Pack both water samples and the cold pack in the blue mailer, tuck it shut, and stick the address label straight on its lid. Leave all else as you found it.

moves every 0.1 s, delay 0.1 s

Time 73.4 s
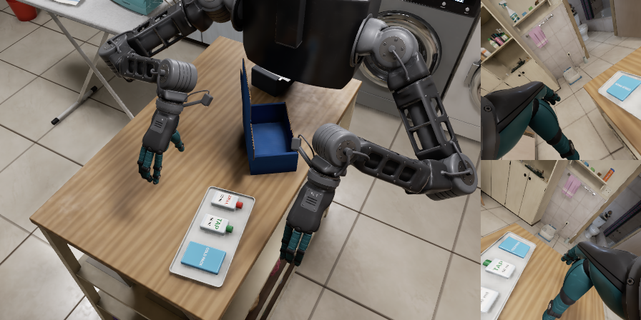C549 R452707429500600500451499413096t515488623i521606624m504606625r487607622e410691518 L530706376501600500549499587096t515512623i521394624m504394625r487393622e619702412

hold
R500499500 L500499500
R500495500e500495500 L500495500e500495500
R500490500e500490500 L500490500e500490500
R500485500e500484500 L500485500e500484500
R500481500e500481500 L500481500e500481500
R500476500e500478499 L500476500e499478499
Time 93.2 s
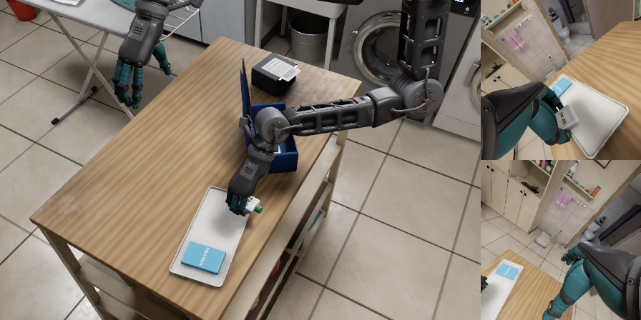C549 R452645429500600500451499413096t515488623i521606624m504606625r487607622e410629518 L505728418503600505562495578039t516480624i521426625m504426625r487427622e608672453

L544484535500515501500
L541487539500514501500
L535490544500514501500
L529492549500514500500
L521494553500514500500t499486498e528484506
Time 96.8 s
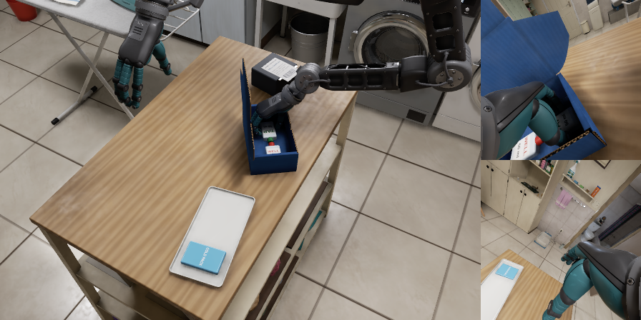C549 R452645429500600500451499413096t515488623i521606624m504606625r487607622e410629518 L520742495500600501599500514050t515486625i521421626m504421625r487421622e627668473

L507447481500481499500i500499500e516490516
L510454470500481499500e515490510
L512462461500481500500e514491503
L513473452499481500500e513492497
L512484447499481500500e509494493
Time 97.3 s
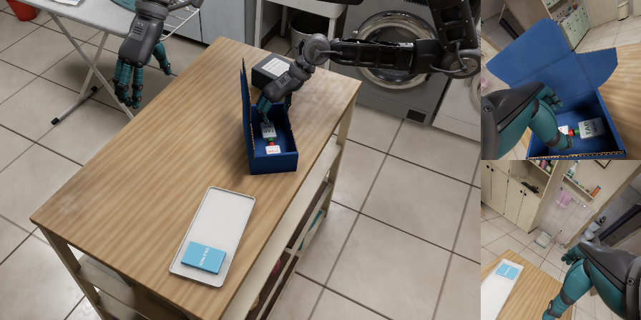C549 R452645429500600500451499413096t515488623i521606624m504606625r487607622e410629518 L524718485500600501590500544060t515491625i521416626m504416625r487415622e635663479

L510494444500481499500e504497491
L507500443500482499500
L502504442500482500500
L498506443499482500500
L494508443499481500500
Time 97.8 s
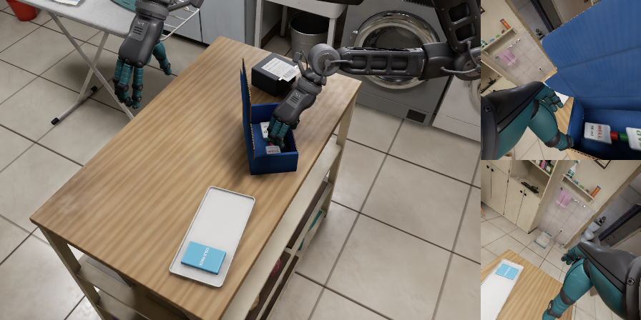C549 R452645429500600500451499413096t515488623i521606624m504606625r487607622e410629518 L528714457500600501571499571060t515491625i521416626m504416625r487415622e637662475

L491510444500481500500e474515493
L486511444500481500500e467518491
L481511445499482499500e461519491
L476511448499484499500e456518490
L473512450500487500500e454515487
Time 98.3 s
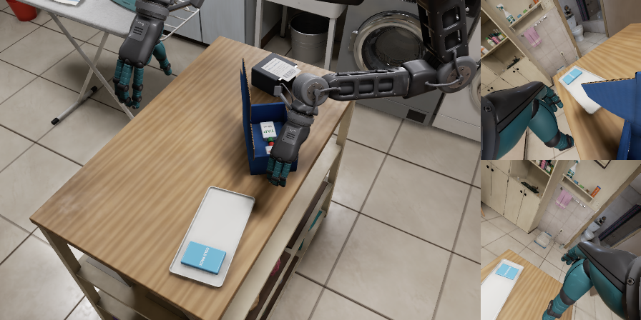C549 R452645429499600500451499413096t515488623i521606624m504606625r487607622e410629518 L523719429500600501544499590060t515491625i521416626m504416625r487415622e623669471

L469513453500492500500e456511481
L465513456e457508477
L462513458e456504475
L459514462e458499468
L456516466e460492456
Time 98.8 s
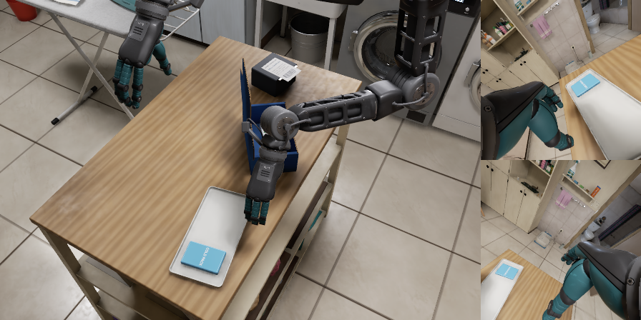C549 R452645429499600500451499413096t515488623i521606624m504606625r487607622e410629518 L507726405501600501532499595060t515491625i521416626m504416625r487415622e600675461

L455517467e458489456
L455518469e452488469
L453519474e447486482
L455521479
L461521484e451481488
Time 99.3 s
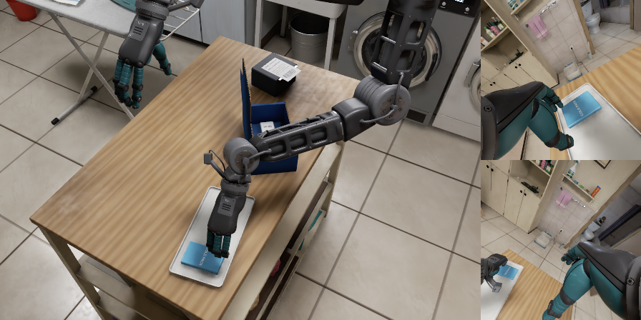C549 R452645429499600500451499413096t515488623i521606624m504606625r487607622e410629518 L485735389501600501532499595060t515491625i521416626m504416625r487415622e577670444

L477514492e470486491
L491506497
hold
hold
L500499500499500500500
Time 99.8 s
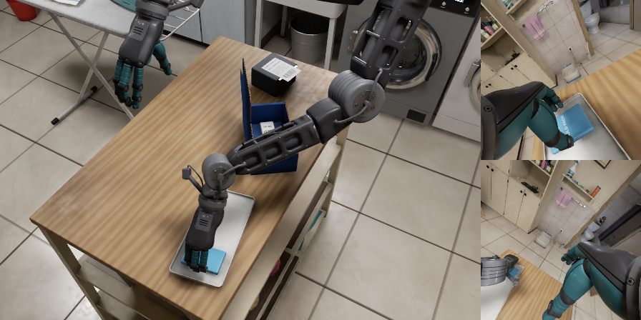C549 R452645429500600500451499413096t515488623i521606624m504606625r487607622e410629518 L475741384500600501532499595060t515491625i521416626m504416625r487415622e563664440

hold
hold
hold
L500502501t500510500i500489500m500489500r500489500
L500505502e500499497
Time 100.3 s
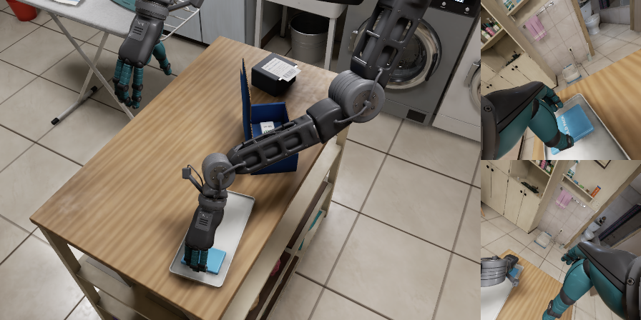C549 R452645429500600500451499413096t515488623i521606624m504606625r487607622e410629518 L475741384500600500532500595064t515493625i521413626m504413625r487413622e563664441

L500509502e498497495
L500511501e496496495
L500512500e494496496
L500512500e494496497
L500508500e496497498
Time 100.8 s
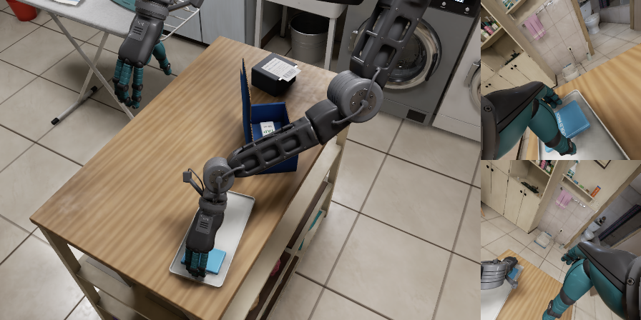C549 R452645429499600500451499413096t515488623i521606624m504606625r487607622e410629518 L475745385500600500532500595081t515501625i521405626m504405625r487405622e562663439

hold
hold
hold
Lt500495500i500505500m500506501r500505500
Lt500489500i500511500m500512501r500511500
Lt500489500i500511500m500512500r500511500
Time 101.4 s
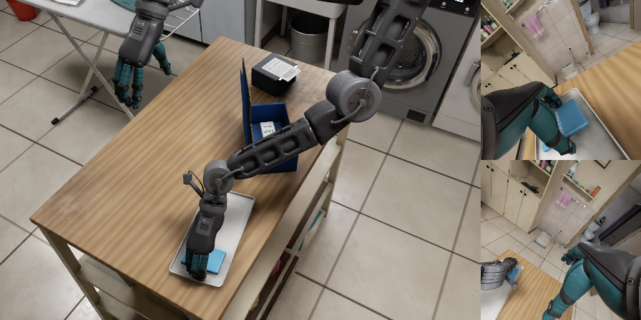C549 R452645429500600500451499413096t515488623i521606624m504606625r487607622e410629518 L475747385500600500532500595075t515498625i521408626m504408626r487407622e561662438

Lt500490500i500510500m500506500r500510500e501498496
Lt500502500i500499500m500501500
Lt500496500i500501500m501502499r501500500
Lt500489500i500503500m501503499r501500500
Lt501485499i500507499m500504499r500502499
L501498500
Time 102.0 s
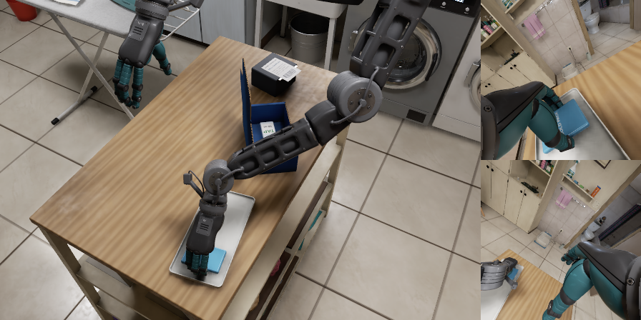C549 R452645429500600500451499413096t515488623i521606624m504606625r487607622e410629518 L475747385500600500532500595062t515493625i521415626m504416625r488416622e561661437

L506488505t501486499i500508499m500506499e516504495
L513477513t500486499r500503500e531509495
L526474524e547515499
L537478533t499486499e555516504
L546483537501502500500e561515511
